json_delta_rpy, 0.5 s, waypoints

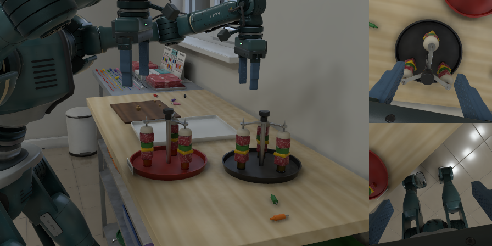R 346 -69 333, 0 0 -100, 0 -100 0, 110. L 573 236 266, 1 0 -100, -41 91 0, 70. Base. Camera 609 -907 499, -18 94 -30, 98 19 0

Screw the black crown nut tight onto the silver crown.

{"right": {"position": {"x": 0.1, "y": 0.0, "z": -0.2}}, "left": {"position": {"x": -9.8, "y": -4.9, "z": 7.0}, "rotation": {"roll": -0.1, "pitch": 0.4, "yaw": 0.1}}}
